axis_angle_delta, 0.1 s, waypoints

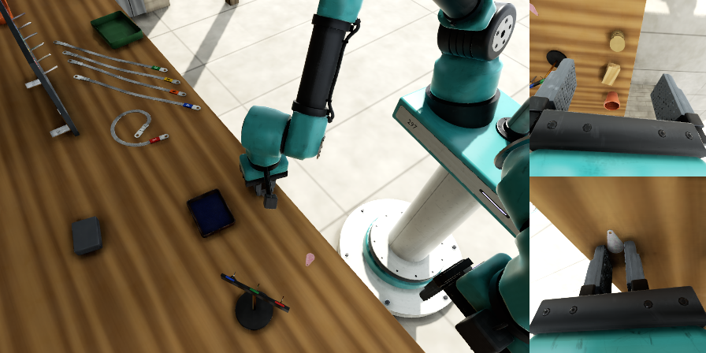R 627 -165 12, 0 0 -100, 98 -18 0, 19. L 598 262 275, 0 0 -100, 0 100 0, 94. Camera 851 215 695, -29 -48 -83, -88 48 3

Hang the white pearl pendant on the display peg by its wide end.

right position: 0.0 0.0 -0.3; rotation: 0.09 -0.22 0.97 0.8; gripper: 1.6
left position: 0.0 0.0 0.0
